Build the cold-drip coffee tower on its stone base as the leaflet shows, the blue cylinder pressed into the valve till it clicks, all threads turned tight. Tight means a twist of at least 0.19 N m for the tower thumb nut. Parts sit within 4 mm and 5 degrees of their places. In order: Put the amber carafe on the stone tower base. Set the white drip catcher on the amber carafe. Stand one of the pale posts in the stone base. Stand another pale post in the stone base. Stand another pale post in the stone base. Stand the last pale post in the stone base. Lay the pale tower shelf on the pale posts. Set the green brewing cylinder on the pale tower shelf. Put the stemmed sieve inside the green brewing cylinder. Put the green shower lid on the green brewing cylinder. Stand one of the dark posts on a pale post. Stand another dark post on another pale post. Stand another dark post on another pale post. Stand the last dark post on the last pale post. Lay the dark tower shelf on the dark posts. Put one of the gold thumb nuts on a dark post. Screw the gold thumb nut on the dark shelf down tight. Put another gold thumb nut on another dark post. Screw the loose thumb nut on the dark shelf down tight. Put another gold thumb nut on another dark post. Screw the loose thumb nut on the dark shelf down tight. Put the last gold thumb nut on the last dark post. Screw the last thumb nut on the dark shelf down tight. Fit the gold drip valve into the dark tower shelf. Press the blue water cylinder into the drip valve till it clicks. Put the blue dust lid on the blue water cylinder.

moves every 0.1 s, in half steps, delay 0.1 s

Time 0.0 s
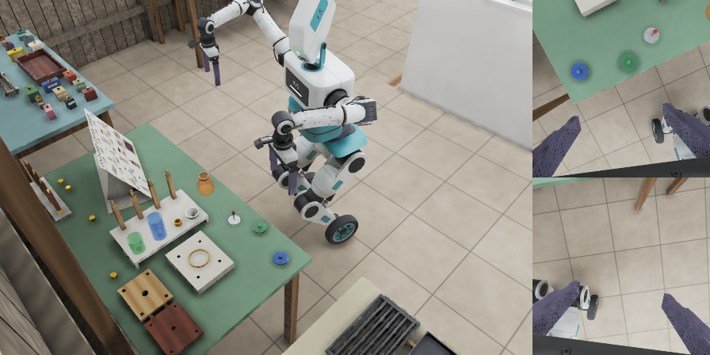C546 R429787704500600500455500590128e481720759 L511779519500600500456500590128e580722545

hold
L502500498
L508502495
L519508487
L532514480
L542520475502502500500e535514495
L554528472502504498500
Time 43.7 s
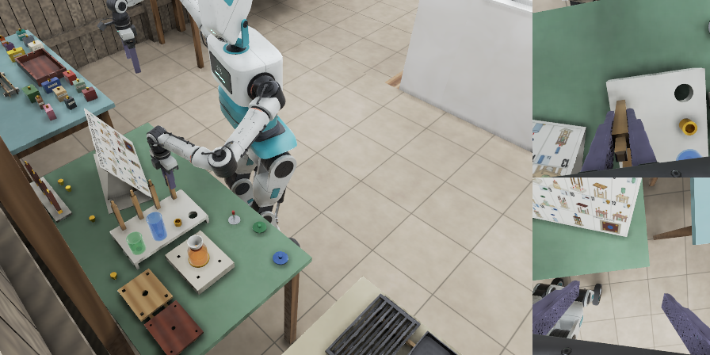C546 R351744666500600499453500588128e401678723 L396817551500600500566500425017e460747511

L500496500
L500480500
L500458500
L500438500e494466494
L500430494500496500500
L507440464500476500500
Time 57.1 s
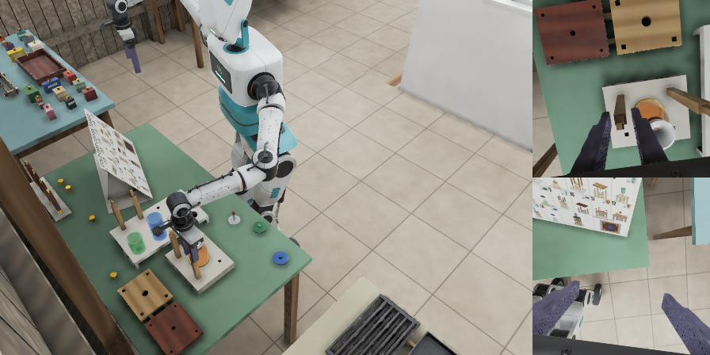C546 R351744666500600500453500588128e401677723 L432802456500600499432500573032e496737497

L474430528
L448456556e472486502
L426480574e458492505
L417494584500502498503
L417500590
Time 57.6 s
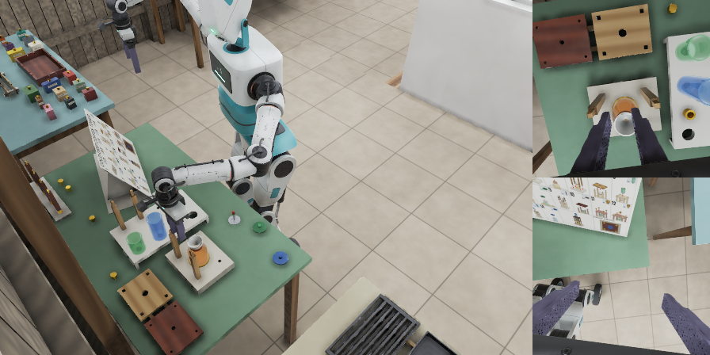C546 R351744666500600500453500588128e401677723 L419789469500600499432501573032e490732497

L417500588
L417500588
L415500588502502502500
L415500588e425498530
L415500588e421496538
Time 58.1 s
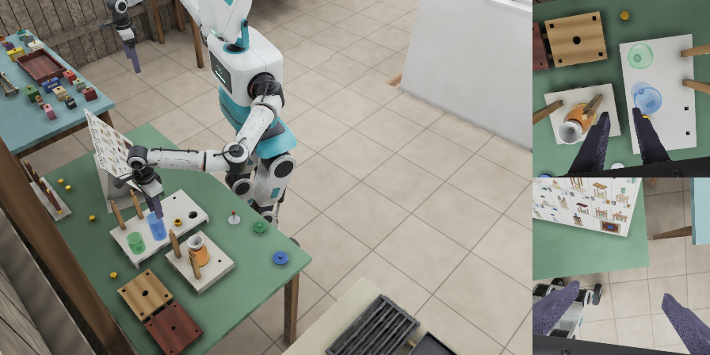C546 R351744666500600500453500588128e401677723 L394789496500600500433500574035e468734504

L415502588e420498546
L417500588500502500503e422496554
L419500584e425492560
L424500578e429488565
L441500562
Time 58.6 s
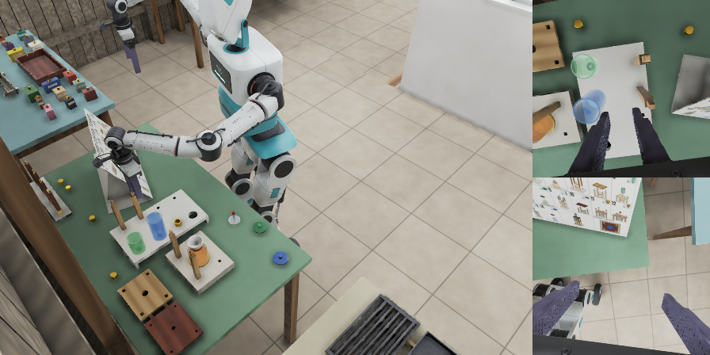C546 R351744666500600500453500588128e401677723 L374789517501600500434501575035e449732516

L461500541
L481500519
hold
hold
hold
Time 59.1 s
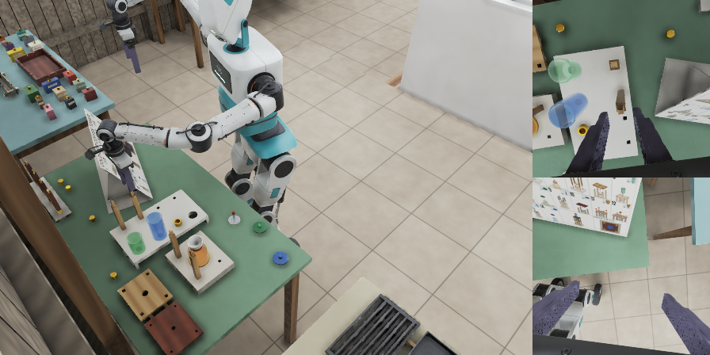C546 R351744666500600500453500588128e401677723 L366789525500600500434500575038e441731525

hold
hold
L500524500
L500550500
L500568500
L500576500500502502500
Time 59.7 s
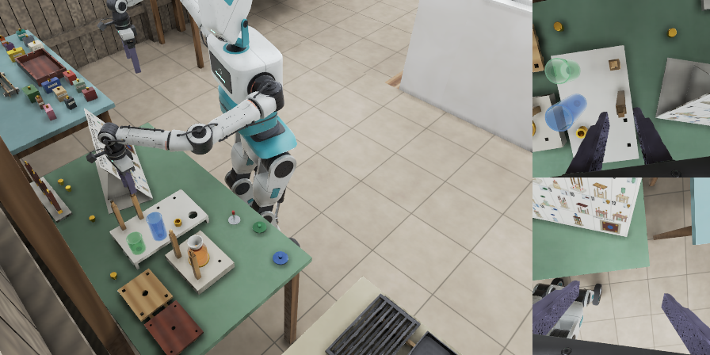C546 R351744666500600499453500588128e401677723 L366794525500600500434500575038e441733525

L500580500
L500576500
L498564500
L498546500500500500462
L500524500
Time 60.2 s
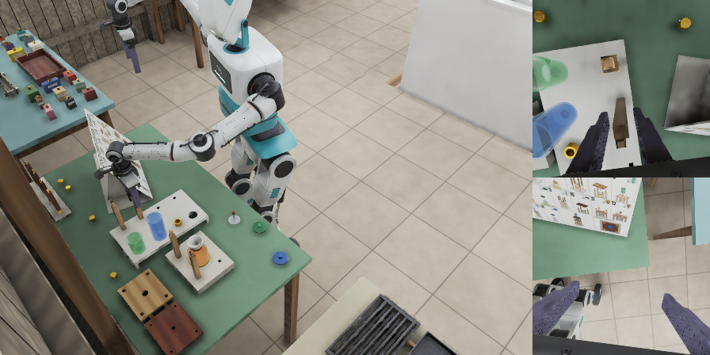C546 R351744666500600500453500588128e401677723 L366814525500600500434500575038e441743528

hold
hold
hold
hold
L500496500
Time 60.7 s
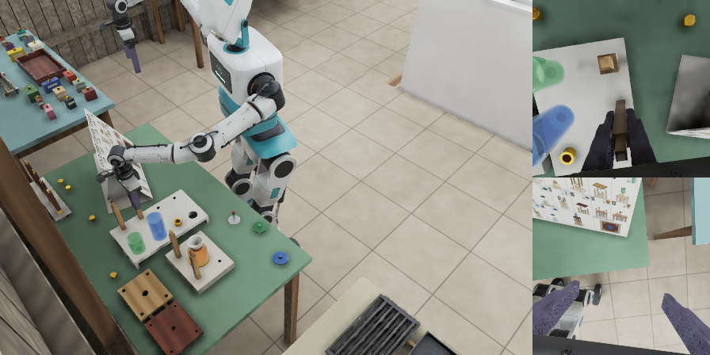C546 R351744666500600500453500588128e401677723 L366817525500600500434500575017e441745528

L500480500
L500460500
L500442500e501468486
L504434502
L529438508
